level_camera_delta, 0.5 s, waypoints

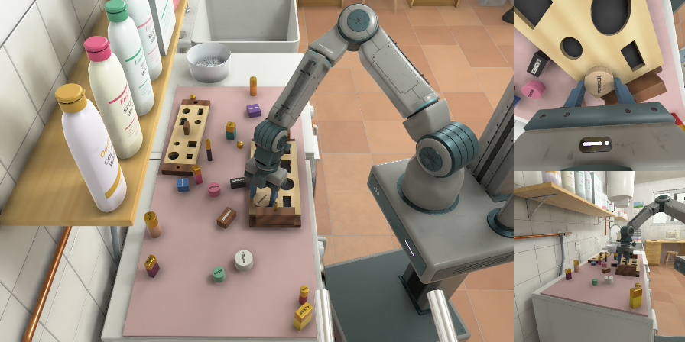R 9 977 763, -9 99 -13, 84 1 -54, 54. Base. Camera 1038, -1 75 66, 100 1 0

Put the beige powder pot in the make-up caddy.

R500502500500500500512
